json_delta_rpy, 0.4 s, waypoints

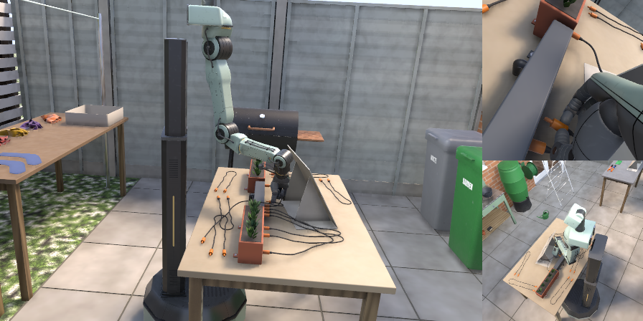R 365 -218 34, -16 -22 -96, 33 91 -26, 1, tips 22 41 128, 24 68 131, 8 54 76, -14 52 68. Base. Camera -34 -1981 803, 12 95 -30, 99 -11 5

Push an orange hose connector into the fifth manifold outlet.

{"arm": {"position": {"x": -0.4, "y": 2.4, "z": -7.6}, "rotation": {"roll": -0.6, "pitch": 0.0, "yaw": 6.8}, "grip": 0.00, "thumb": {"thumb_x": 0.8, "thumb_y": 8.0, "thumb_z": -4.2}, "index": {"index_x": 1.9, "index_y": -8.3, "index_z": -4.8}, "middle": {"middle_x": 0.0, "middle_y": -0.8, "middle_z": 0.5}, "ring": {"ring_x": 0.0, "ring_y": 0.1, "ring_z": 0.0}}, "base": {"forward": -0.2, "left": 0.0, "turn_left": 0.0}}
